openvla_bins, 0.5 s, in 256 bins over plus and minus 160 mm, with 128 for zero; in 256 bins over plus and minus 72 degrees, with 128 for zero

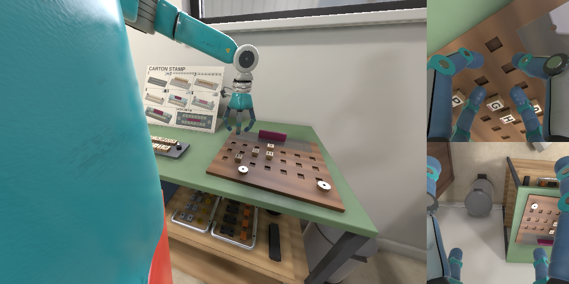R 377 -105 -57, 0 87 50, -50 -43 75, 126, tips 0 -73 123, 72 0 123, 0 72 123, -72 0 123. L 89 -50 511, 0 87 50, 15 -49 86, 42, tips 0 27 123, 28 0 123, 0 -28 123, -28 0 123. Base. Head 60 30. Camera 291, 0 -87 -50

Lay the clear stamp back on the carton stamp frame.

128 128 128 128 128 128 255 128 128 128 128 128 128 128 128 128 128 128 128 184 122 137 128 98 111 85 128 128 128 128 128 128 128 128 128 128 128 128 128 128 128 128 128
